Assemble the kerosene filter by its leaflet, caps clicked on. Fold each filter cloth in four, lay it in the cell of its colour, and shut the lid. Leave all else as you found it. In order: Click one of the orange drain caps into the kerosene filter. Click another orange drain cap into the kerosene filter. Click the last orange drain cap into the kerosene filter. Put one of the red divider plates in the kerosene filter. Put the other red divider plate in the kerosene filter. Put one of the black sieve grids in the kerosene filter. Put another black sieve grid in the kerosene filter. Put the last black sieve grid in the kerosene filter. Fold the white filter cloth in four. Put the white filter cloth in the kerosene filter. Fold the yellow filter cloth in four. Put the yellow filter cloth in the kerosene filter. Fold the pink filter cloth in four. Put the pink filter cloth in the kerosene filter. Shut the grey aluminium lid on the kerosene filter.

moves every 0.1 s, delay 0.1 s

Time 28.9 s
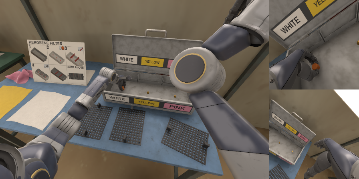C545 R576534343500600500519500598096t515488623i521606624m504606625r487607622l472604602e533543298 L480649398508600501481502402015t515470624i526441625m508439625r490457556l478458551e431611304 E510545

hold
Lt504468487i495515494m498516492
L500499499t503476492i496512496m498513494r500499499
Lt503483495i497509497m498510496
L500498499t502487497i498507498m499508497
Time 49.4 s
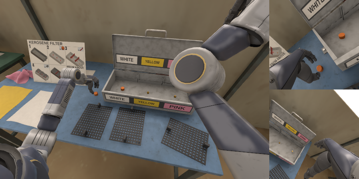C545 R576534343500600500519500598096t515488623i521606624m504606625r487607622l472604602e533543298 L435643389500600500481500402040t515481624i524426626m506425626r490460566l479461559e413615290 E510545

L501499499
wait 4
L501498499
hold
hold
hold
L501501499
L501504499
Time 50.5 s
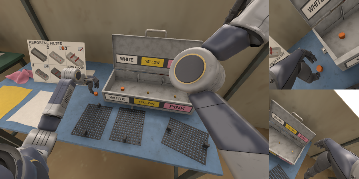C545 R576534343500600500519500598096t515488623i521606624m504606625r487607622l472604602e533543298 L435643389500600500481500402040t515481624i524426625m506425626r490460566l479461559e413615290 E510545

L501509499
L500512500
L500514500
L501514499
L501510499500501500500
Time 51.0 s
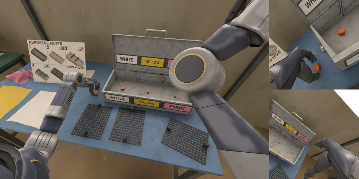C545 R576534343500600500519500598096t515488623i521606624m504606625r487607622l472604602e533543298 L435650389500600500481500402040t515481624i524426626m506425626r490460566l479461559e414616289 E510545

L501505499
hold
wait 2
Lt500495500i500506500m500506500
hold
Lt500495500i500506500m500506500
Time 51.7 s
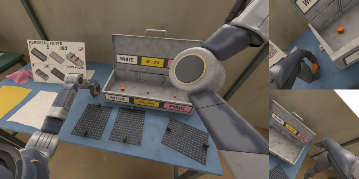C545 R576534343500600500519500598096t515488623i521606624m504606625r487607622l472604602e533543298 L435652389500600500480500402038t515480624i524427626m506427626r490460566l479461559e414617289 E510545

Lt500496500i500506500m500506500
Lt500496500i500506500m500506500
Lt500496500i499506500m500506500
Lt500495500i499506500m500506500
Lt500501500i500506500m500501499
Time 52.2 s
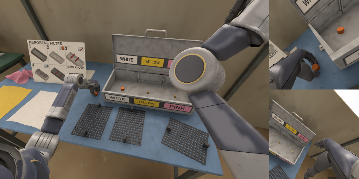C545 R576534343500600500519500598096t515488623i521606624m504606625r487607622l472604602e533543298 L435652389500600500480500402021t515473625i524437626m506436626r490460566l479461559e414617289 E510545

Lt500496499i500502499m500503498
Lt501489497i499503498m500505497r500499498l500500499
Lt502483496i499504498m500507498r500500497l500500497
Lt502484496i499506498r500500497
Li499507498r500500497l501500497
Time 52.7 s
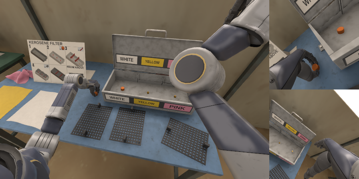C545 R576534343500600500519500598096t515488623i521606624m504606625r487607622l472604602e533543298 L435652389500600500480500402018t515472624i524440625m507438625r490460564l479461558e414617289 E510545

Lm499508497r500500497
Lr500500497l501499498
Lr500500497l500500498
hold
L501497499t501485496r500499498l500500498
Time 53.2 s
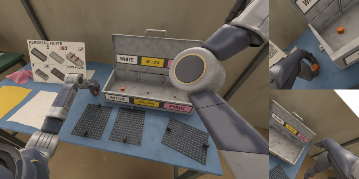C545 R576534343500600500519500598096t515488623i521606624m504606625r487607622l472604602e533543298 L435652389500600500480500402017t515472624i524440625m506438626r491460559l479460554e414617289 E510545

L500494499
L500487499
L501479498r499499498l500499499
L501470499500499500500
L500462499e491484511
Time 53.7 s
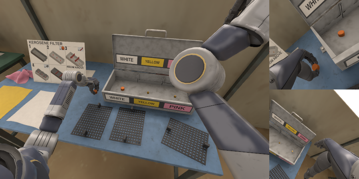C545 R576534343500600500519500598096t515488623i521606624m504606625r487607622l472604602e533543298 L435645389500600500480500402017t515472624i524440625m506438626r490459557l479459552e414616290 E510545

L501458499r500498499l500499499
L502457499
L508462500
L516470503
L526480505
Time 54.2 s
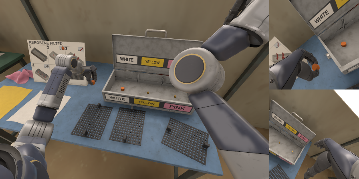C545 R576534343500600500519500598096t515488623i521606624m504606625r487607622l472604602e533543298 L437625389500600500481500402017t515472624i524440625m506438626r490457556l478458551e410608296 E510545

L535489507
L541495508
L543498508e517491518
L543498508
L543497508
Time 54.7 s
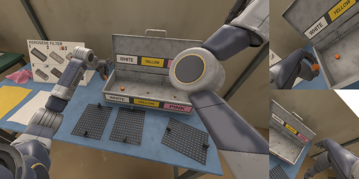C545 R576534343500600500519500598096t515488623i521606624m504606625r487607622l472604602e533543298 L457620394500600500481500402017t515472624i524440625m506438626r490457556l478458551e417603305 E510545

L543498506
L543500504
L543502500
L543503496
L543503493e521496508
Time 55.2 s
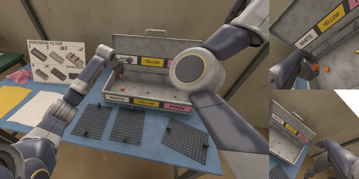C545 R576534343500600500519500598096t515488623i521606624m504606625r487607622l472604602e533543298 L480621396500600500481500402017t515472624i524440625m506438626r490457556l478458551e430600312 E510545

L543504492e521495507
L543504491e524496507
L543505491e526497506
L543505492e527495506
L543504492
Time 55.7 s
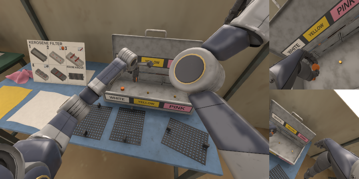C545 R576534343500600500519500598096t515488623i521606624m504606625r487607622l472604602e533543298 L502623392500600500481500402017t515472624i524440625m506438626r490457556l478458551e442598315 E510545

L540506492
L536510493
L528518494
L516527496
L507531498
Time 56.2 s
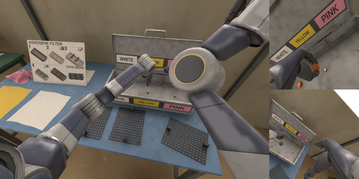C545 R576534343500600500519500598096t515488623i521606624m504606625r487607622l472604602e533543298 L523631388500600500481500402017t515472624i524440625m506438626r490457556l478458551e455597316 E510545

L502528498
L500522498
L499514499
L499507499
hold
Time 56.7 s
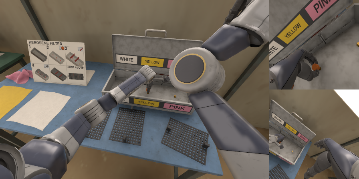C545 R576534343500600500519500598096t515488623i521606624m504606625r487607622l472604602e533543298 L524643388500600500481500402017t515472624i524440625m506438626r490457556l478458551e457602313 E510545

hold
hold
hold
hold
L499500499
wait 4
L499500499
L500502499
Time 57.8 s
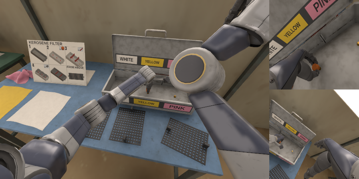C545 R576534343500600500519500598096t515488623i521606624m504606625r487607622l472604602e533543298 L524644388500600500481500402017t515472624i524440625m506438626r490457556l478458551e457602313 E510545

L500504499501500499500
L500505499
L499506499501500499500
L500506499
L500506499e500499501
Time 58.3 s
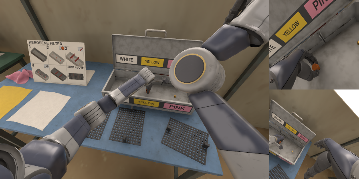C545 R576534343500600500519500598096t515488623i521606624m504606625r487607622l472604602e533543298 L524646388501600501481501402017t515472624i524440625m506438626r490457556l478458551e456604312 E510545

L500505498
L499504499
hold
L500501499
hold
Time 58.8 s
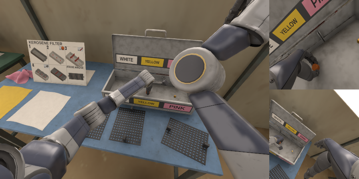C545 R576534343500600500519500598096t515488623i521606624m504606625r487607622l472604602e533543298 L524649388502600501481502402017t515472624i524440625m506438626r490457556l478458551e456604312 E510545

hold
Lt500489497i499505499m500505498
Lt500496499i500502499m500502499
Lt500501500i500499500m500499500
Lt500502500i500498500m500498500
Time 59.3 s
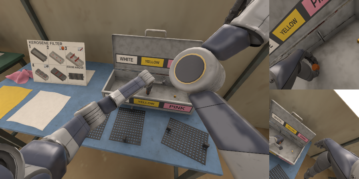C545 R576534343500600500519500598096t515488623i521606624m504606625r487607622l472604602e533543298 L524649388501600501481502402019t515473624i524440625m506438626r490457556l478458551e456604312 E510545

Lt500503500i500497500m500497500
L499500499t500504500i500496500m500496500
Lt500505500i500492500m500493500r500502504l500502504
Lt500501500m500495500l500501503
Lr500502507l501502505
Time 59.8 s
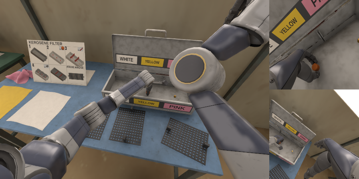C545 R576534343500600500519500598096t515488623i521606624m504606625r487607622l472604602e533543298 L524649388501600501481501402031t515478624i524432625m506431626r490458558l478460553e456604312 E510545

Lr500500504
Lr500500504l500500502
Ll500500502
Lr500500502
L500498499r500500502l500500502
L500496498l500500502
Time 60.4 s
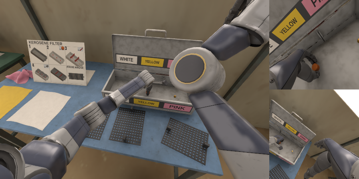C545 R576534343500600500519500598096t515488623i521606624m504606625r487607622l472604602e533543298 L524649388501600501481502402032t515477624i524430625m506429626r490459565l478461558e456604312 E510545

L500492498r500501501
L499490499499500501500
L499488499
L500489498499500501500l501500500
L500492498
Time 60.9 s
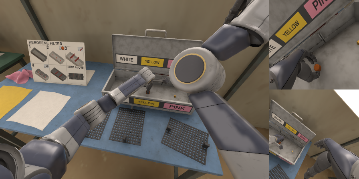C545 R576534343500600500519500598096t515488623i521606624m504606625r487607622l472604602e533543298 L523645388500600500481500402032t515477624i524430625m506429626r490460566l478461559e456603312 E510545

L500495498
L499497499
hold
L500499499
hold
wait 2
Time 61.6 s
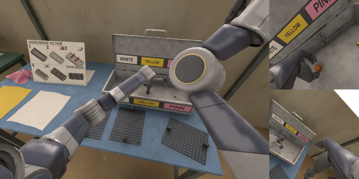C545 R576534343500600500519500598096t515488623i521606624m504606625r487607622l472604602e533543298 L524643387500600500481500402032t515477624i524430625m506429626r490460566l479461559e456602313 E510545

Lt500495500i500506500m500506499
hold
Lt500495500i500506500m500506500
Lt500496500i499506500m500505500
Lt500496500i500506500m500505500
Lt500496500i500506500m500505500
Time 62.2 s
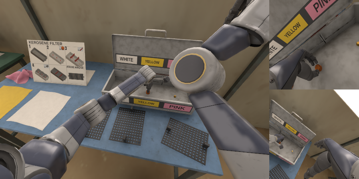C545 R576534343500600500519500598096t515488623i521606624m504606625r487607622l472604602e533543298 L524643387500600500481500402017t515470624i524438626m506438625r490460566l479461559e456602313 E510545

Lt500495500i500506500m500505500
Lt500495500i500506500m500505500
Lt500495500i500506500m500505500
Lt500495500i500505500m500505500
Lt500495500m500505500
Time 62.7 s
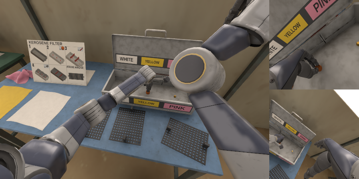C545 R576534343500600500519500598096t515488623i521606624m504606625r487607622l472604602e533543298 L524643387500600500481500402002t515463624i524447626m506445625r490460566l479461559e456602313 E510545

Lt500495500
Lt500498499i499502499m500501499
Lt500494498i499503498m500503498r500500499l500500499
Lt501490497i498505498m499505498r500500497l500500498
Lt501496499i500502499m500503499l500500497
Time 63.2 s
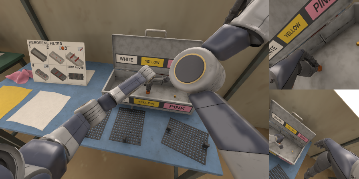C545 R576534343500600500519500598096t515488623i521606624m504606625r487607622l472604602e533543298 L524643387500600500481500402000t515459624i524450625m507449625r490460565l479461559e456602313 E510545

Lr500500497
Lm500502499r500500497l500500498
Lr500499498l500499498
L499500499t500496499
L499502500
L500503500
